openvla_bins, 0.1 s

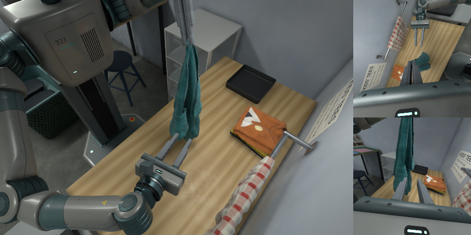R 17 74 609, 43 -53 73, 89 37 -26, 35. L 29 -192 469, 18 83 53, -95 1 31, 4. Base. Camera 1608, 0 -57 -82

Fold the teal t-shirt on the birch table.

131 118 132 129 129 128 70 128 128 128 128 128 128 12 128 128 128
